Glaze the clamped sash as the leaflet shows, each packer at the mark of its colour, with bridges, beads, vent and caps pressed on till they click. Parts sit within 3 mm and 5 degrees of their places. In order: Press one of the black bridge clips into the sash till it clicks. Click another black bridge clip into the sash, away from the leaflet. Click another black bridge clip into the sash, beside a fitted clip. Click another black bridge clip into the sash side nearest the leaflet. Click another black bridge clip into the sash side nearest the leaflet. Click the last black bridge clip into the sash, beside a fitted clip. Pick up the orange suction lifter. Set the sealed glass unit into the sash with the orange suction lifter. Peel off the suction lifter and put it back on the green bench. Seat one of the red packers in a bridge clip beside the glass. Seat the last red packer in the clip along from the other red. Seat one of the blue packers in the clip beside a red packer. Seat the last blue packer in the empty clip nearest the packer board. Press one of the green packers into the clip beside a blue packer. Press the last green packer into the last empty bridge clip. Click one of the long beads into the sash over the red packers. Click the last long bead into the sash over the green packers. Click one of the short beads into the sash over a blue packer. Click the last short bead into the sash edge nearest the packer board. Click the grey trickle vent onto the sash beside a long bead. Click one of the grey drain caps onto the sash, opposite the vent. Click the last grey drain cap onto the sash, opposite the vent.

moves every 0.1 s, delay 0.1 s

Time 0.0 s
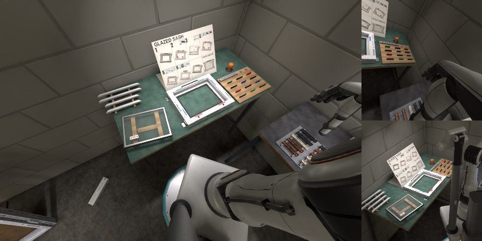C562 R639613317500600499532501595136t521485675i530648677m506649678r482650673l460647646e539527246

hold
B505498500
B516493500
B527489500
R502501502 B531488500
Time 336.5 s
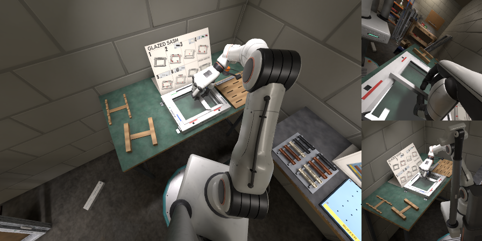C562 R528664377483598490414480453006t525545654i526581657m509564589r485561579l469559572e554557314

hold
hold
hold
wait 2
Rt500503500i501495497
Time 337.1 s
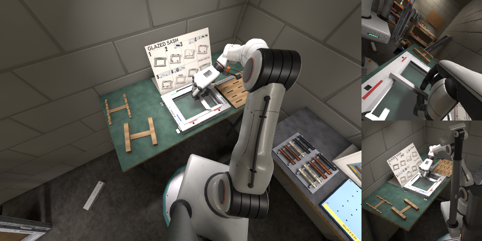C562 R528664377483598490414480453006t525545654i526581657m509564589r485561579l469559572e554557314

Rt500501500i500498499
Rt500499500i500501500
Rt500499500i500502500
Rt500498500i500502500
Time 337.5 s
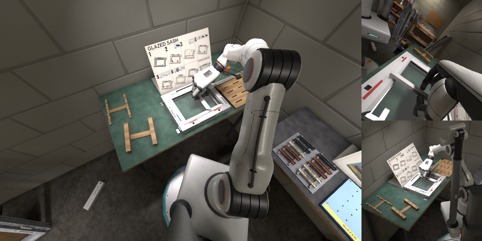C562 R528664377483598490414480453008t525544655i526582657m509564589r485561579l469559572e554557314

Rt500497500i500503500
Rt500493501i499508500m500499503r500499502l500499502
Rt499489500i498514499m500498509r500496505l501497504
Rt499490501i498513500m500497511r500497509l501497508
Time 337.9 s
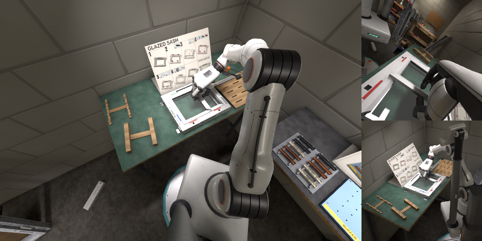C562 R528664377483598490414480453018t524537655i525591657m509563593r486560582l469558574e554557314

Rt499495500m500499510r500500506l501499505
Rt499500500m500500507r500499504l501500503
Rt500503499m500501505r500500503l501500502
R500497499l500500502
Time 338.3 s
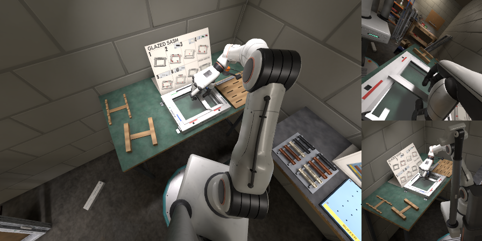C562 R528664377483598490414480453026t523533655i524599657m509562604r486558589l469556580e554557314

R500491499r500500503l500500502
R500485498501500499500r500500503l500500502
R499479498503500495500l501500502
R498477498505500491500r500499502
